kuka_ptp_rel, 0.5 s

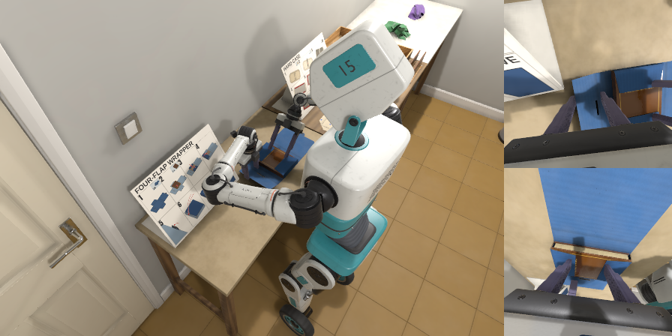R joints 61 54 -79 96 -74 61 -66, 441 -146 43, -6 59 -80, -99 -11 0, 80. L joints 73 20 -89 89 -104 79 -106, 459 24 31, 1 -12 -99, 8 -99 12, 60. Torso joints 380. Base. Camera -185 724 1207, 43 -47 -77, -74 -67 0

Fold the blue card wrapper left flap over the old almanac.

R: PTP_REL {A1 -0.02, A2 -0.01, A3 0.01, A4 -0.08, A5 0.04, A6 0.01, A7 -0.08}
R: GRIP(79.7)
L: PTP_REL {A1 0.36, A2 4.42, A3 5.23, A4 5.05, A5 3.73, A6 -3.79, A7 -1.07}
L: GRIP(40.3)
